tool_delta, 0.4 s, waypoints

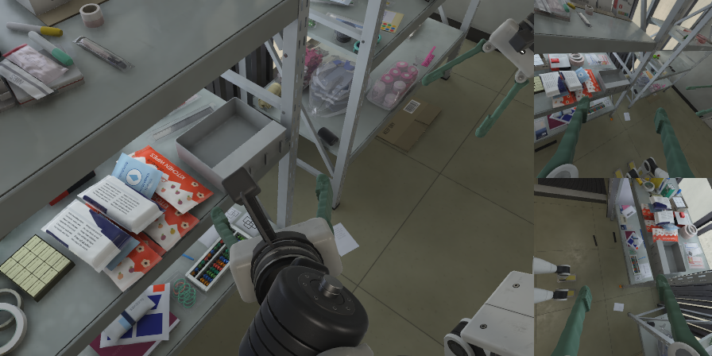R 355 576 607, -54 83 -12, -70 -37 62, 124. L 6 461 305, -8 56 82, 95 -20 23, 124. Camera 940, 0 80 60, 100 0 0

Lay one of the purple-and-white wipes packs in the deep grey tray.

L494482511
